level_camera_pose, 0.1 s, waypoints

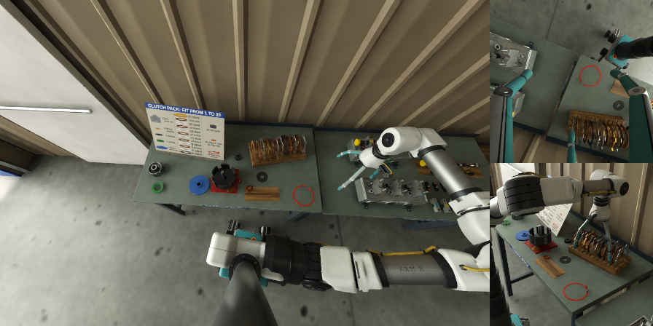R 485 773 308, 0 100 0, -98 0 20, 175, tips 0 -96 200, 83 48 200, -83 48 200. Base. Camera 1115, -1 90 43, 100 1 0
R621693327500600500402500520175t500500500i500500500m500500500 B500500500

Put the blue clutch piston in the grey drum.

B487554500
